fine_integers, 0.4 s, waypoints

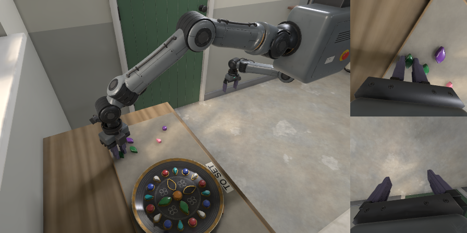R 528 -81 577, 0 0 -100, 0 100 0, 94. L 80 874 810, 0 0 -100, 38 -92 0, 22. Base. Camera -474 922 1410, 68 -36 -64, -47 -88 -1
52850,-8113,57699,-2,31415,-6,9400,7993,87429,80999,30795,6079,11,2215,0,0,0

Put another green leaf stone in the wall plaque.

52849,-8113,57703,-3,31414,-5,9400,7076,86955,83662,30594,7017,6,1940,6,-5,3
